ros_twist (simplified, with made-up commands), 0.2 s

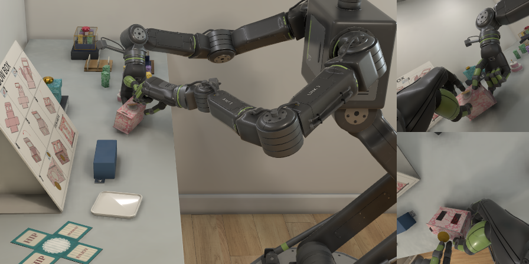R 590 -23 877, -25 91 -32, 26 -25 -93, 32, tips 15 20 124, 15 89 126, 6 45 63, -10 43 56, -22 42 51. L 572 27 903, 54 -40 -74, -66 34 -67, 17, tips 15 -25 124, 16 -69 125, 6 -44 74, -10 -40 65, -22 -39 59. Base. Camera 570 1713 1576, -8 -91 -41, -100 8 4

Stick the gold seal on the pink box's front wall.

right_twist: {linear: {x: 0.000, y: 0.000, z: 0.000}, angular: {x: 0.00, y: 0.00, z: 0.00}}
right_gripper: {position: 0.017}
right_thumb: {thumb_x: 0.000, thumb_y: 0.000, thumb_z: 0.000}
right_index: {index_x: 0.000, index_y: 0.000, index_z: 0.000}
right_middle: {middle_x: 0.000, middle_y: 0.000, middle_z: 0.000}
right_ring: {ring_x: 0.000, ring_y: 0.000, ring_z: 0.000}
right_little: {little_x: 0.000, little_y: 0.000, little_z: 0.000}
left_twist: {linear: {x: 0.000, y: 0.000, z: 0.000}, angular: {x: 0.00, y: 0.00, z: 0.00}}
left_gripper: {position: 0.020}
left_thumb: {thumb_x: 0.000, thumb_y: 0.011, thumb_z: 0.003}
left_index: {index_x: -0.003, index_y: -0.011, index_z: 0.003}
left_middle: {middle_x: 0.000, middle_y: 0.000, middle_z: 0.000}
left_ring: {ring_x: -0.001, ring_y: 0.000, ring_z: 0.006}
left_little: {little_x: 0.000, little_y: 0.000, little_z: 0.000}
cmd_vel: {linear: {x: 0.000, y: 0.000}, angular: {z: 0.00}}
